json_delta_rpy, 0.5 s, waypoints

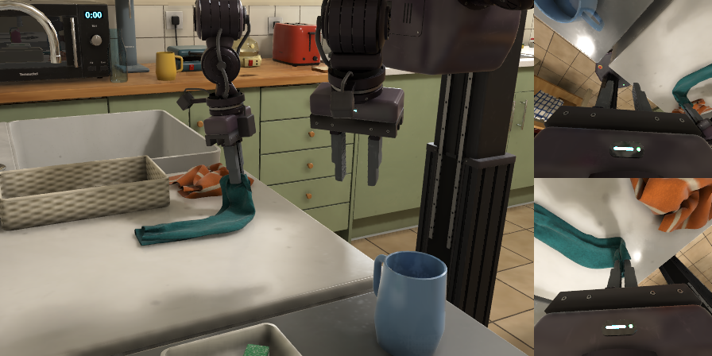R 450 -25 924, -12 8 -99, -73 -68 3, 5. L 409 292 1020, -20 -17 -96, 64 -77 0, 34. Base. Camera 848 890 1258, -43 -85 -32, -90 44 2

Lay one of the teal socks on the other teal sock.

{"right": {"position": {"x": 54.4, "y": 42.4, "z": -26.6}, "rotation": {"roll": -1.1, "pitch": 11.1, "yaw": -5.4}, "grip": 0.05}, "left": {"position": {"x": 0.3, "y": 0.4, "z": -0.4}}, "base": {"forward": 0.0, "left": 0.2, "turn_left": 0.0}}
